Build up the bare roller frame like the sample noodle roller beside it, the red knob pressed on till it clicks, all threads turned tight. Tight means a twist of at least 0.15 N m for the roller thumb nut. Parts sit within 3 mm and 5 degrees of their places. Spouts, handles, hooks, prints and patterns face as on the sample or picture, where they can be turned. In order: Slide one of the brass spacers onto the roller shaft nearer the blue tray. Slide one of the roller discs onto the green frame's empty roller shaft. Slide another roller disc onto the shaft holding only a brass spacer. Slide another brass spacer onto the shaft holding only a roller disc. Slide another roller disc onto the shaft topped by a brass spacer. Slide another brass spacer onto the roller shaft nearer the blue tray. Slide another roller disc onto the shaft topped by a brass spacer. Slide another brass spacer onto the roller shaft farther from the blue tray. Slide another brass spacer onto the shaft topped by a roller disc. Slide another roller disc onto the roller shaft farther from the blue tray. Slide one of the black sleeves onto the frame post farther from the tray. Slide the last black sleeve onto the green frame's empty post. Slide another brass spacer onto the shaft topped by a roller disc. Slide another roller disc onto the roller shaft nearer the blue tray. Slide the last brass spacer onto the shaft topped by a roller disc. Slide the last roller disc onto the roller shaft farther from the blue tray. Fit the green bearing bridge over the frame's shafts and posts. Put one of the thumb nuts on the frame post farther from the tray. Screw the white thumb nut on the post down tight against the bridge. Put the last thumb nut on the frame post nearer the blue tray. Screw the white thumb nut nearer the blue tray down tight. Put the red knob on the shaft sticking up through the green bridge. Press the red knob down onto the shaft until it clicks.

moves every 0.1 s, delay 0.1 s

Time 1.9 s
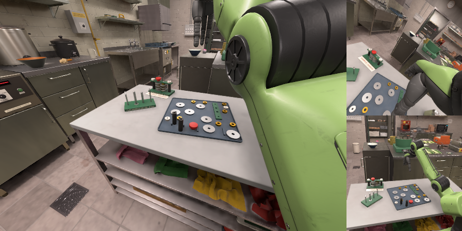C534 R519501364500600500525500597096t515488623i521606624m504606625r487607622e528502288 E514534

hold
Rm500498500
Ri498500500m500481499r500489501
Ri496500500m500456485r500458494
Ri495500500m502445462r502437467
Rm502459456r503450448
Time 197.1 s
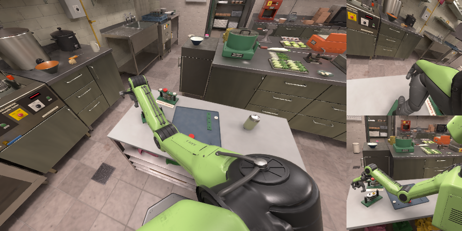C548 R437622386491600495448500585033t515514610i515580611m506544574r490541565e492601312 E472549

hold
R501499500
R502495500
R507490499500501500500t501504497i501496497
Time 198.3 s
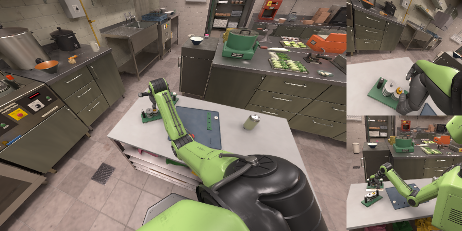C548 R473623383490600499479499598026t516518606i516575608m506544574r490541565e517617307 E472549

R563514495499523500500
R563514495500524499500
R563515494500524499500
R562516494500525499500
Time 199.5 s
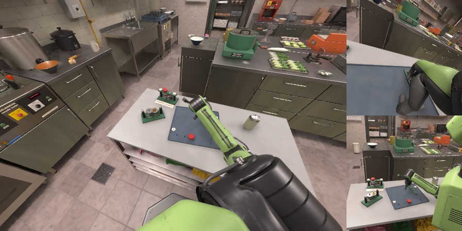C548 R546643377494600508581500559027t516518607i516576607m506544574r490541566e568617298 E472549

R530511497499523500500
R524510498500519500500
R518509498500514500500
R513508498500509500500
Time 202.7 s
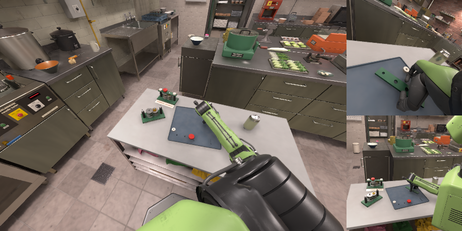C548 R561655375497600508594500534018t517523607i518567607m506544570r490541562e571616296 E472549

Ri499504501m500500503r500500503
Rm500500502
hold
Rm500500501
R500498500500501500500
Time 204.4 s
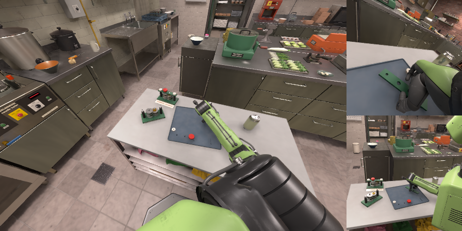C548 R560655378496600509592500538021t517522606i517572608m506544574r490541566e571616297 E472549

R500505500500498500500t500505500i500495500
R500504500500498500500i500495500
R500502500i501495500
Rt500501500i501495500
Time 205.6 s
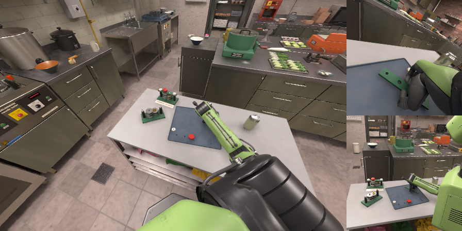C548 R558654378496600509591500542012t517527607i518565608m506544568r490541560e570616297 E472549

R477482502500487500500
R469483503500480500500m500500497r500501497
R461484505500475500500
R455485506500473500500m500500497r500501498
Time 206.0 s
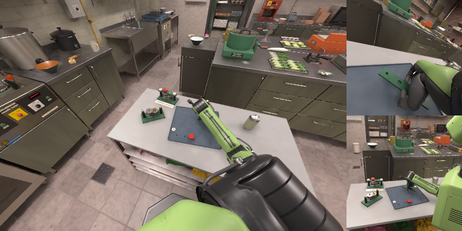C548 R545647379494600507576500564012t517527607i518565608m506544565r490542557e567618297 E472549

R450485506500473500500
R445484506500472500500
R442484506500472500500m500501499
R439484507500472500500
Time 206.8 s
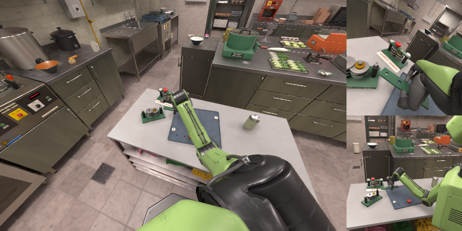C548 R495634385491600500505500600012t517527607i518565608m506545563r490543556e532621305 E472549

R435489507500477500500
R441491506501480500500
R451494504501485500500
R464500503500489501500
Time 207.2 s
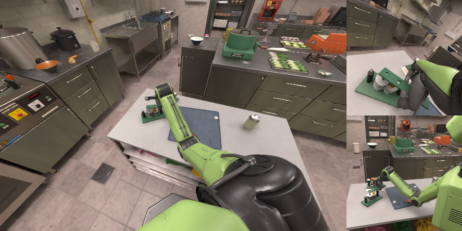C548 R470630388492600498475500597012t517527607i518565608m506545563r490543556e513615309 E472549

R475505502500493501500
R486507501500496500500
R494505500
R498503499
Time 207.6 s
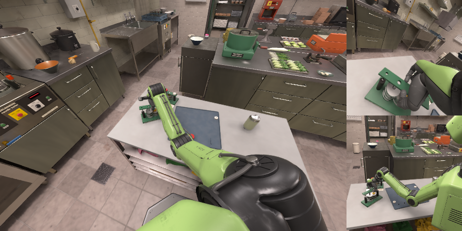C548 R462633388492600497468500595012t517527607i518565608m506545563r490543556e509613309 E472549

hold
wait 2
Rt502511495
R500500500501499499500
R500500500501498499500
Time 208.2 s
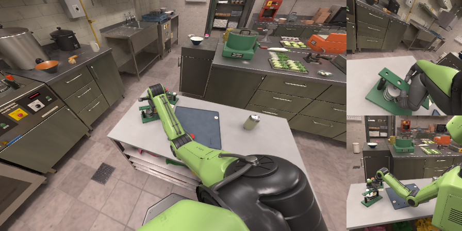C548 R462633388492600497468500595012t517527607i518565608m506545563r490543556e509613308 E472549

R500499500500498499500
R500499500500498499500
R500499500501498499500
R500500500501498499500
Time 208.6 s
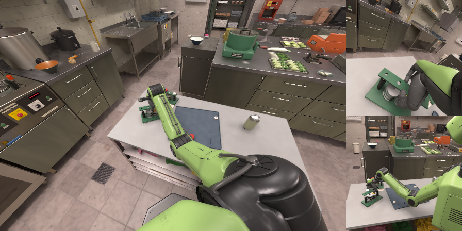C548 R462633388494600498465500594012t518527607i518565608m506545563r490543556e509613309 E472549

R500500500500498499500
R500500500500498498500
R500499500501497498500
R500500500
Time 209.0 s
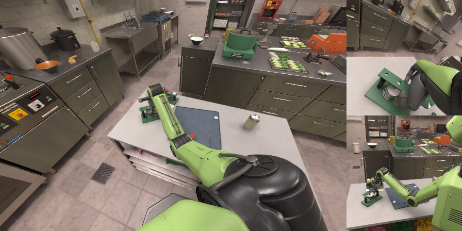C548 R463633389497600499461500592012t518527607i518565608m506545563r490543556e508613309 E472549

R500502500
R500504500500499499500
R500504500
R499505500500500500500
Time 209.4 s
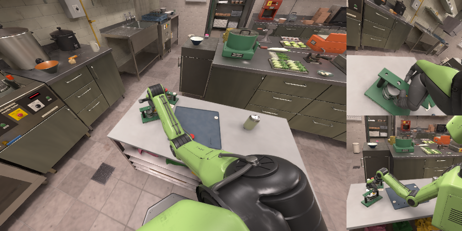C548 R463634389498600499460500592012t518527607i518565608m506545563r490543556e508613309 E472549

R499506500
R500505500
R500505500
R500505500
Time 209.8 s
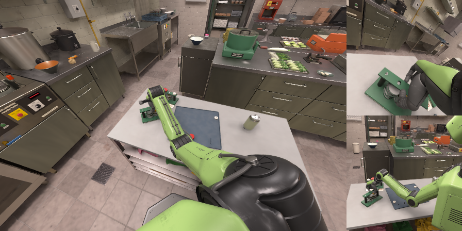C548 R462636389498600499460500592012t518527607i518565608m506545563r490543556e509614308 E472549

R500505500
R500505500
R500505499
R500504499t500506498i500494498
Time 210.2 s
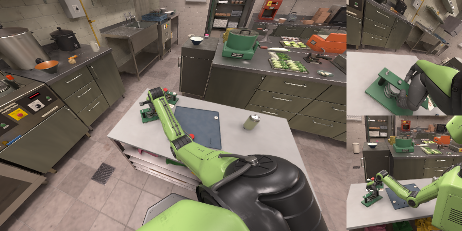C548 R462639389497600499460500592012t519527607i518565608m506545563r490543556e509615307 E472549

Rt500500501i500499500
Rt500498500i500501500
R500502500t500497501i500503500
Rt500495500i500504500
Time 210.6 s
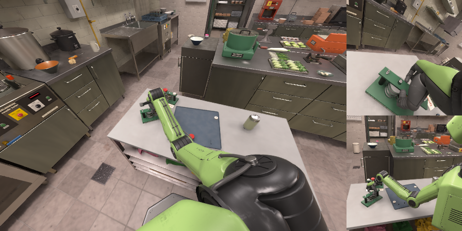C548 R462639389497600499460500592014t518526607i518566608m506545563r490543556e509615307 E472549

Ri500504500
Rt499499499m500499504r500499503
Rm500499506r500498506
Rm500500506r500498507
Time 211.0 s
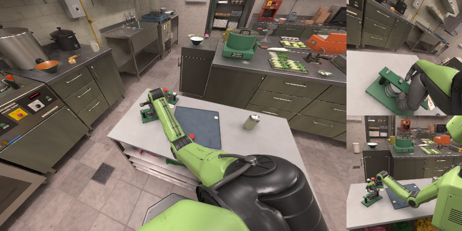C548 R462640389498600499460500592019t518523607i518570608m506544566r490541559e509615307 E472549

Rm500500506r500499506
Rm500500505
Rm500500504r500500502
Ri499500500
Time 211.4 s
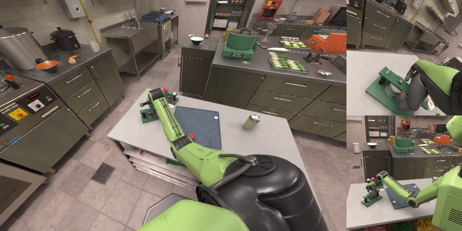C548 R462640389497600499460500592019t517523607i518570608m506544572r490540565e509615307 E472549

R501497500t499500500r500500501
R502491498500501500500
R508487493500503501500
R518488485500506502500
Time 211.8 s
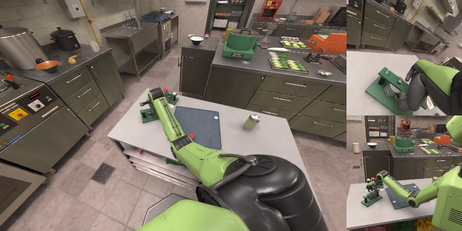C548 R463637388497600499461500592019t517523607i517570608m506544574r490540566e510615307 E472549

R530495476499509502500
R540504468499513503500
R545513464498515503500
R546519463498516503500
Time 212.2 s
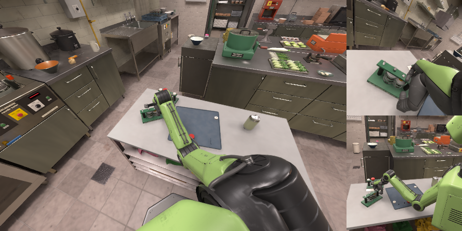C548 R477637376493600499476499597019t517523607i517570608m506544574r490540566e523625296 E472549

R543521465499515503500
R537522470500513503500
R528520478500510502500
R518517485499506501500
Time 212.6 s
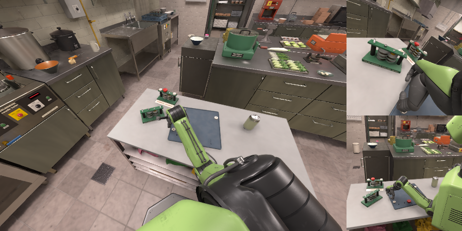C548 R496646362487599501499499600019t517523607i517570608m506544574r490540566e540632282 E472549

R510513491499503500500
R505509496
R502505499500500500500
hold
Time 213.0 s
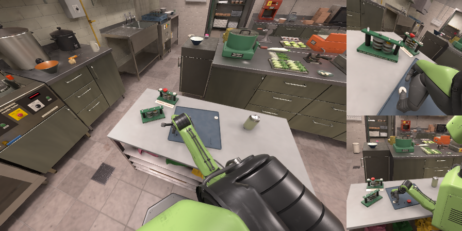C548 R499651359487599500501500600019t517523607i517570608m506544574r490540566e544632279 E472549

R500501500
hold
hold
R501505500500497498500
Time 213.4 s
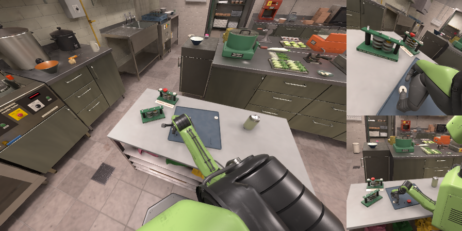C548 R499651359487599500501500600019t517523607i517570608m506544574r490540566e544632279 E472549

R502510500500494496500
R502511499500495497500
R501511499t501504500i501495500
R500509500t501505500
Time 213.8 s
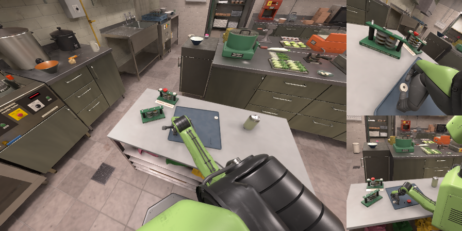C548 R499655359491600500495500600018t517524607i517569608m506544574r490540566e545633277 E472549

R500505500i501494500
R500503500i500494500
Rt500502500i500494500
Rt499498499i500499499
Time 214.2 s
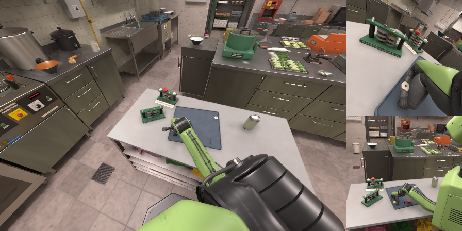C548 R499657359491600500495500600010t517528607i518563609m506544574r490540566e545633277 E472549

Rt500502498i501497497m500500499r500500499
Rt500506497i501494496m500500497r500500497
Rt501508497i501492496
R500498500m500500497r500500497
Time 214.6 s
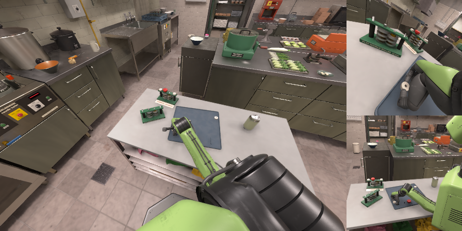C548 R499657359491600500495500600009t518529606i518563607m506544571r490540563e545633277 E472549

R498494501t501508497i502490496m500500497r500500497
R495488503500499500500t500508497m500500497
R488482506500497500500m500500497r500501497
R478477510500495500500
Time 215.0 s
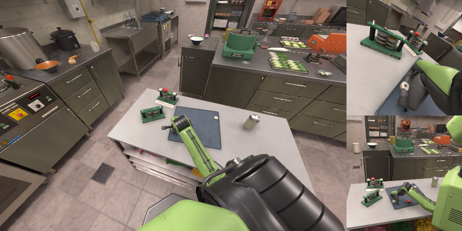C548 R497652360491600500493500600009t518529607i518563608m506544568r490541560e542632279 E472549

R466474516500491500500m500500497r500501497
R457473521500488500500
R451474524500486500500i502489495m500500497r500501498
R448475525500486500500
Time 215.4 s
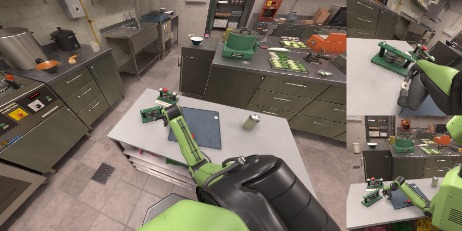C548 R480641369492600498477500597009t518529607i518563608m506544564r490542557e524628291 E472549

R448477525500487500500
R449479525500488500500
R453483522501489500500
R461489518501492501500
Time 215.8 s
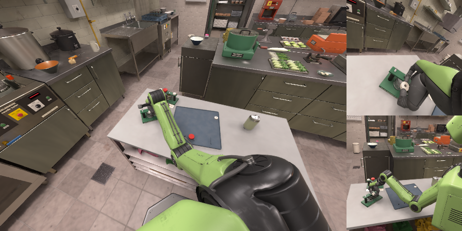C548 R458632379493600496459501591009t518529607i519563609m506544563r490542557e506616303 E472549

R472496513501495501500
R481501509500496500500
R489504505500498500500
R495504502
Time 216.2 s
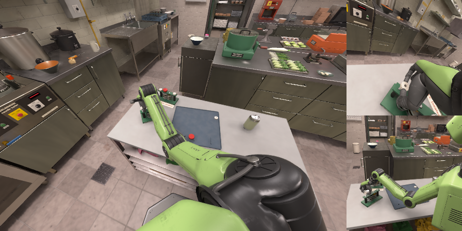C548 R449632384493600496453501588009t518529607i519563609m506544563r490542557e500610307 E472549

R499503500
hold
Rm500501499r500501499
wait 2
R500502500
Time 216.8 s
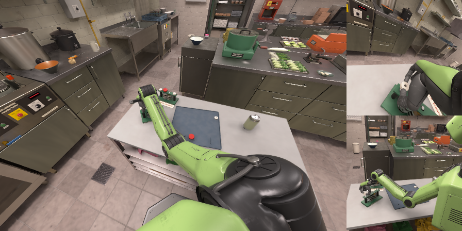C548 R448633384492600496453500588009t518529607i519563609m506545562r490543556e500611307 E472549

R500505499
R500505500
R499503501
R500502501
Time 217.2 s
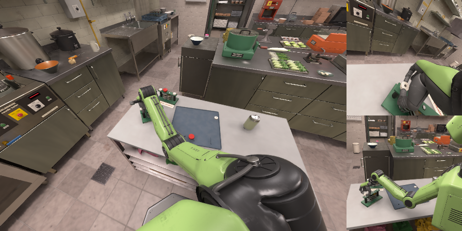C548 R448634384492600496453500588009t518529607i519563609m506545562r490543556e500611307 E472549

R500502501
R500502501
R500501500
R500503500
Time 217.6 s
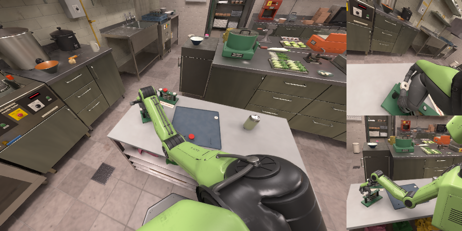C548 R448635384492600496453500589009t518529607i519563609m506545562r490543556e500611307 E472549

R500505500
R500505500
R500505500t500507497i501490495
R500504500t500503499i500495498
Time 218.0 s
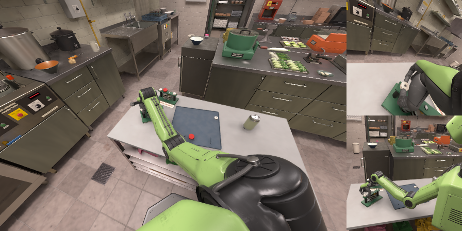C548 R448637384492600496453500589009t518529607i519563609m506545562r490543556e501612306 E472549

Rt500500499i500500501
Rt500498500i500502500
Rt499497500i500503500
Rt499496500i500504499
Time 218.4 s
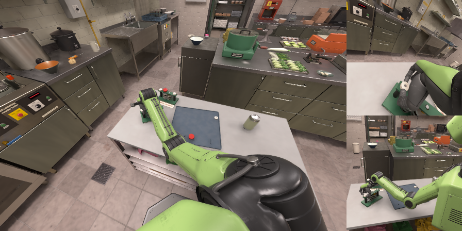C548 R448638384492600496453500589011t518528607i519564609m506545562r490543556e501612306 E472549

Rt499495500i499505500m500499503r500499503
Rt500498500i499504500m500499506r500497506
Ri499502500r500497507
Ri499500499m500500506r500498506
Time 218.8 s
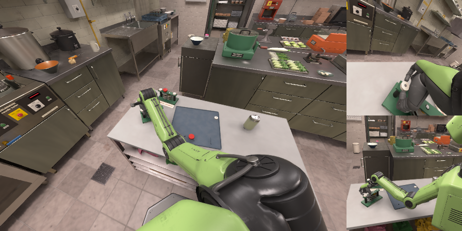C548 R448638384492600496453500589018t517524607i518569609m506544567r490541560e501612306 E472549

Rm500500506r500500504
hold
Rm500500503r500500502
Ri500501500
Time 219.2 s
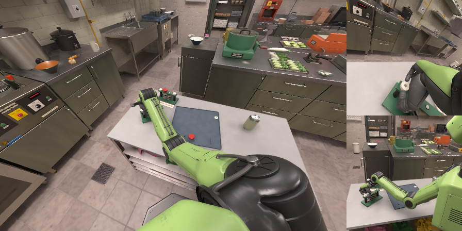C548 R448638384492600496453500589017t517524607i517569608m506544573r490540565e501612306 E472549

R502499499t498492500i499509500
R504496499501499499500t497486508i498517512
R506495499t498483515i498517517
R507494498501499499500t500487515
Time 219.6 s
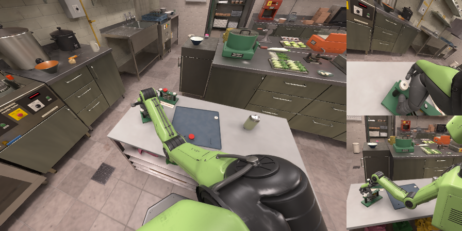C548 R450636384493600497453500588038t515511615i515586620m506544574r490540566e501612306 E472549

R507495496500499498500t501492509i500505506
R506494495500498498500t501498503
R506495495501498498500t501499501
R506496495
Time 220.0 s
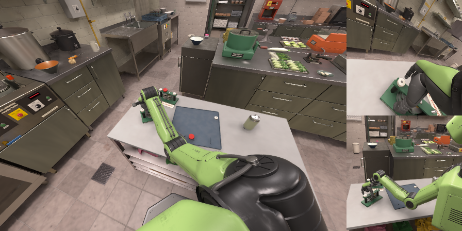C548 R453634382496600498451500587048t516504624i515591626m506544574r490540566e503614305 E472549

R507497494501499499500t498499500
R507497493501498498500t498500500
R507499493t499500500
R506500493500499499500
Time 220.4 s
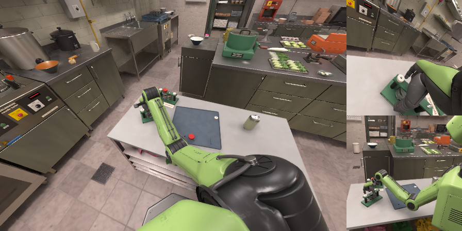C548 R456633379498600499449500586049t515503624i515591626m506544574r490540566e504616303 E472549

R506500494501498499500
R505500494501498498500
R503500496
R501500498
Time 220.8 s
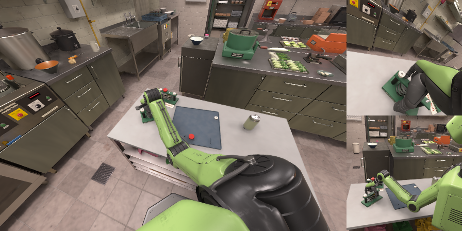C548 R458633377500600500447500585049t515503625i515591626m506544574r490540566e505617301 E472549

hold
hold
R500499499500499500500
R500499492500498500500
R499500484500497500500
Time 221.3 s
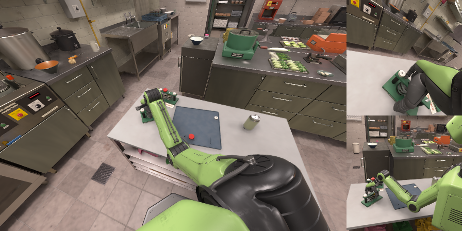C548 R458633375500600500446500584049t515503625i514591626m506544574r490540566e505618300 E472549

R495501485500496500500
R489501489500495500500i502499500
R484501497500495500500
R483501505500496500500
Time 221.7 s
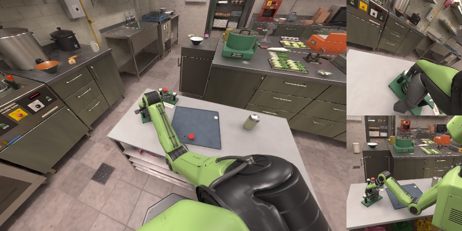C548 R455633371500600500441500581046t515503625i515586626m506544574r490540566e503619298 E472549

R488500512500499500500i501505499
R494500516500501500500i500509499
R502500516500503500500i499510499
R511500513500505500500i498510499
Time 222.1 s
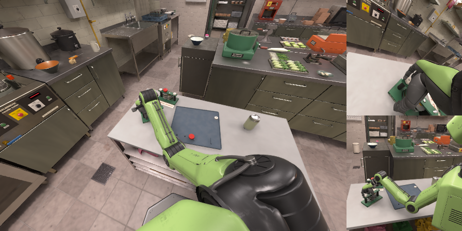C548 R452633376500600500441500581049t515503625i518591625m506544574r490540566e502616301 E472549

R517500504500505500500i498504499
R518500495500504500500i498499500
R513500488i497494501
R507500485500499500500i498490502
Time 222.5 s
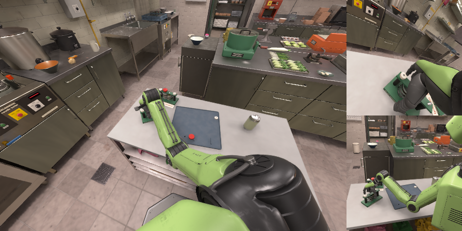C548 R457633375500600500445500584054t515503625i513602623m506544574r490540566e505618300 E472549

R498500485500497500500i501487503
R490501488500495500500i503489502
R483502496499495500500i504493501
R482502504499496499500i503498500
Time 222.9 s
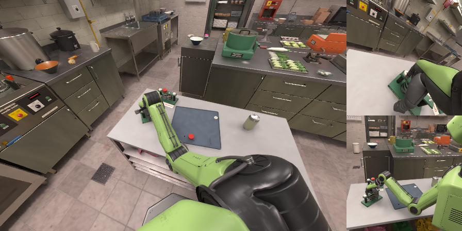C548 R454633372500600500440500580045t515503625i515583626m506544574r490540566e503619298 E472549

R488499511500498500500i501503500
R494500515500501500500i500509500
R503500515500504500500i498511500
R511500513501505500500i498512499
